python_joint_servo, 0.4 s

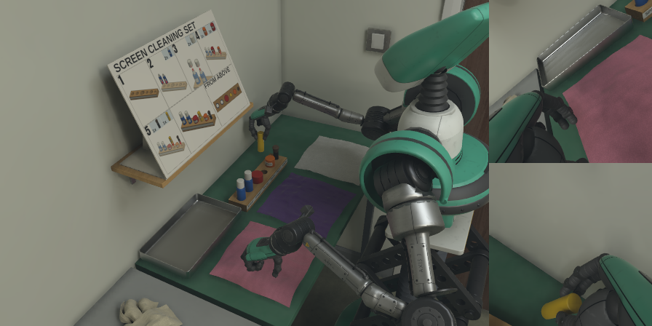R joints 44 23 -20 78 23 -74 15, 643 -247 95, -1 1 -100, 100 -1 -1, 17, tips 15 28 124, 24 59 125, 5 61 126, -10 42 57, -22 42 51. L joints -41 44 30 143 39 -65 22, 327 329 86, -1 -1 -100, -100 0 1, 47, tips 15 -16 124, 24 -77 125, 7 -78 125, -10 -40 66, -22 -39 60. Torso joints 282. Base. Camera -90 1070 1029, 43 -70 -57, -87 -49 -5
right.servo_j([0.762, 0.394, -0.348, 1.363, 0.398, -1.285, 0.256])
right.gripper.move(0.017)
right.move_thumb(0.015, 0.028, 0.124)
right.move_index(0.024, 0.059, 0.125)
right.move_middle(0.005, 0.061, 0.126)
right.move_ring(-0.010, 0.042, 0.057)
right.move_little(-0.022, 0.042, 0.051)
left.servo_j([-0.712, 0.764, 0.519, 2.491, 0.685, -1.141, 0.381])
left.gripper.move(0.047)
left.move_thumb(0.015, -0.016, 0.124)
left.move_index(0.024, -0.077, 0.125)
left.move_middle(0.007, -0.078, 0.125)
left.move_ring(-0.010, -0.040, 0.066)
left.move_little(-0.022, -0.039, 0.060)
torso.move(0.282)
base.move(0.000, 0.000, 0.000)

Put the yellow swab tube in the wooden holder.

right.servo_j([0.787, 0.318, -0.404, 1.407, 0.323, -1.354, 0.345])
right.gripper.move(0.002)
right.move_thumb(0.017, 0.044, 0.119)
right.move_index(0.023, 0.051, 0.123)
right.move_middle(0.005, 0.052, 0.122)
right.move_little(-0.022, 0.042, 0.050)
left.move_index(0.024, -0.078, 0.125)
left.move_ring(-0.010, -0.040, 0.065)
left.move_little(-0.022, -0.039, 0.059)
